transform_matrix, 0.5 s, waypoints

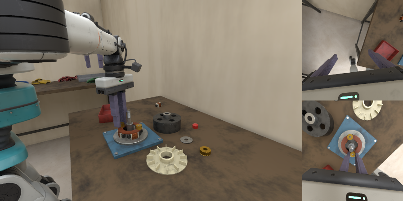R 285 -387 63, 0 0 -100, -100 -9 0, 20. L 500 80 240, 0 0 -100, 0 -100 0, 128. Base. Camera -35 -801 292, 74 61 -29, 63 -78 -5
right matrix: 0.090 -0.996 -0.004 0.285 -0.996 -0.090 0.002 -0.387 -0.002 0.004 -1.000 0.063; gripper: 0.020
left matrix: 1.000 0.000 0.000 0.500 0.000 -1.000 -0.001 0.080 0.000 0.001 -1.000 0.240; gripper: 0.128
base: 0.000 0.000 0.000

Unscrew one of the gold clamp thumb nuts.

right matrix: 0.918 -0.397 -0.002 0.282 -0.397 -0.918 -0.002 -0.389 -0.001 0.003 -1.000 0.063; gripper: 0.035
left matrix: 1.000 0.000 0.000 0.500 0.000 -1.000 0.000 0.080 0.000 0.000 -1.000 0.240
